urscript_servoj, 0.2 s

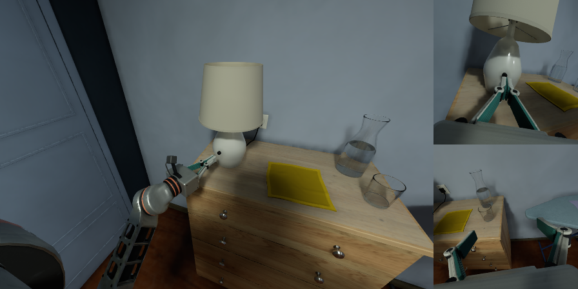R joints -30 54 63 142 -132 82 -11, 450 -505 198, 89 7 -45, 11 -99 6, 144. L joints -1 5 2 129 -158 48 -34, 606 230 89, 94 -33 0, -33 -94 0, 0. Torso joints 305. Camera 128 31 466, 80 30 -51, 35 -94 0
servoj([-0.5206, 0.9499, 1.1077, 2.4699, -2.2993, 1.4290, -0.1992]) # right
rq_move(0) # right
servoj([-0.0138, 0.0886, 0.0420, 2.2543, -2.7634, 0.8324, -0.5936]) # left
rq_move(255) # left
set_torso([0.305])

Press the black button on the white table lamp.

servoj([0.0096, 0.0872, 0.0395, 2.2362, -2.7697, 0.8381, -0.5921]) # left
